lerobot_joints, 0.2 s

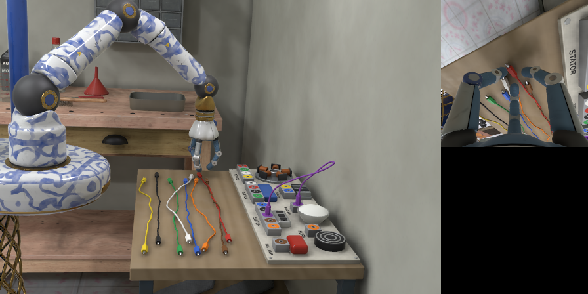R joints -61 48 -26 91 27 47 65, 434 351 38, 0 0 -100, 76 -65 0, 30, tips 0 -23 147, 19 11 147, -20 12 147. Torso joints 530. Base. Camera 665 -1264 562, -10 96 -27, 99 13 6
{"j1.pos": -61.0, "j2.pos": 48.4, "j3.pos": -25.8, "j4.pos": 91.3, "j5.pos": 26.7, "j6.pos": 46.7, "j7.pos": 64.6, "grip.pos": 21, "thumb_x.pos": 0.0, "thumb_y.pos": -22.9, "thumb_z.pos": 146.7, "index_x.pos": 19.3, "index_y.pos": 11.4, "index_z.pos": 146.8, "middle_x.pos": -19.9, "middle_y.pos": 11.5, "middle_z.pos": 146.7, "t1.pos": 529.6, "forward.pos": 0.0, "left.pos": 0.0, "turn_left.pos": 0.0}

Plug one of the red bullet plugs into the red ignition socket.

{"j1.pos": -60.9, "j2.pos": 48.4, "j3.pos": -25.0, "j4.pos": 92.7, "j5.pos": 26.6, "j6.pos": 45.1, "j7.pos": 62.8, "grip.pos": 21, "thumb_x.pos": 0.0, "thumb_y.pos": -23.4, "thumb_z.pos": 147.3, "index_x.pos": 19.6, "index_y.pos": 11.7, "index_z.pos": 146.9, "middle_x.pos": -19.6, "middle_y.pos": 12.0, "middle_z.pos": 146.9, "t1.pos": 529.6, "forward.pos": 0.0, "left.pos": 0.0, "turn_left.pos": 0.0}
